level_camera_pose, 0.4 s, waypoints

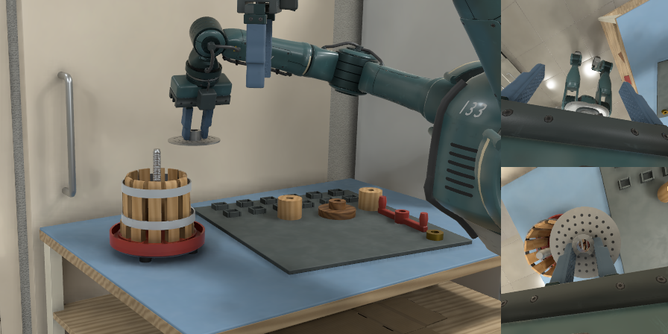R -106 270 1511, -13 93 35, 92 -2 40, 27. L 13 93 948, 0 100 0, 9 0 100, 110. Base. Camera 508, 0 22 98, 100 -2 0
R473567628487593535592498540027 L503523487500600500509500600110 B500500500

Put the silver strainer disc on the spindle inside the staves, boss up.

R456569619486592537592498540000
